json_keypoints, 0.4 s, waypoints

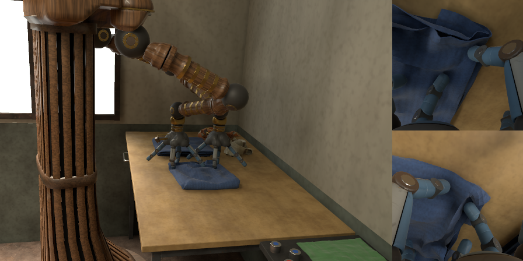R 417 7 823, 0 0 -100, 65 76 0, 38, tips 0 -30 177, 142 0 162, 0 28 177, -143 0 160. L 616 -65 827, 0 0 -100, 65 76 0, 50, tips 0 35 179, 146 0 158, 0 -35 178, -146 0 158. Base. Camera -386 -1558 1484, 49 83 -26, 87 -49 7
{"right": {"points": [416.8, 7.4, 942.7, 397.8, -15.0, 822.7, 435.7, 29.4, 822.7], "thumb": [0.0, -29.6, 177.0], "index": [141.6, 0.0, 161.6], "middle": [0.1, 28.3, 177.0], "ring": [-142.7, 0.0, 159.8]}, "left": {"points": [615.7, -65.1, 946.9, 638.8, -38.6, 826.9, 593.0, -92.1, 826.9], "thumb": [0.0, 35.0, 178.7], "index": [146.1, 0.0, 157.5], "middle": [-0.4, -35.1, 178.1], "ring": [-146.0, 0.0, 157.5]}, "base": [0.0, 0.0, 0.000]}

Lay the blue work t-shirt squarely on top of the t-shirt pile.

{"right": {"points": [416.9, 6.7, 940.3, 396.5, -16.8, 820.4, 436.1, 30.2, 820.2], "thumb": [0.0, -32.2, 178.2], "index": [144.4, 0.0, 159.3], "middle": [-0.1, 30.3, 177.9], "ring": [-144.7, 0.0, 158.8]}, "left": {"points": [617.0, -64.7, 945.2, 632.9, -46.0, 824.8, 598.9, -85.6, 825.5], "thumb": [0.0, 25.6, 174.5], "index": [138.0, 0.0, 164.6], "middle": [-0.5, -22.6, 172.7], "ring": [-139.0, 0.0, 163.6]}}
